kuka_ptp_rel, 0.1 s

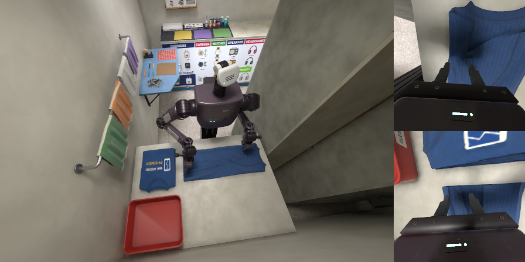R joints -23 38 -21 136 28 -98 101, 330 -266 112, 20 -26 -94, -98 0 -21, 47. L joints -47 -5 8 143 -18 -101 97, 200 254 89, -10 9 -99, 99 -1 -11, 47. Torso joints 800. Base. Camera 682 -200 1212, -52 5 -85, 12 99 -2

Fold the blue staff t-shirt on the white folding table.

R: PTP_REL {A1 -0.08, A2 -0.04, A3 -0.09, A4 -0.22, A5 0.03, A6 0.30, A7 0.03}
L: PTP_REL {A1 0.01, A2 -0.20, A3 0.18, A4 -0.26, A5 -0.58, A6 0.27, A7 0.32}
SET_torso({t1 3.6})
